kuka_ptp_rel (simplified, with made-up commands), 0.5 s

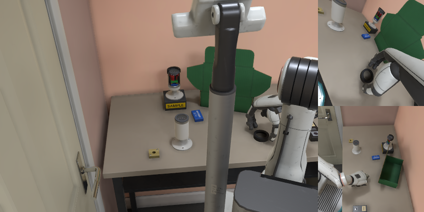R joints 7 -8 133 33 53 -106, 465 80 34, 0 0 -100, 58 81 0, 74, tips 21 19 177, 33 114 178, 9 114 178, -14 57 94, -30 56 85. Torso joints 435. Base. Camera -612 58 854, 76 33 -56, 36 -93 -5

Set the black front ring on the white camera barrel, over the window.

PTP_REL {A1 -0.49, A2 0.89, A3 1.10, A4 2.10, A5 -1.93, A6 -1.18}
GRIP(74.5)
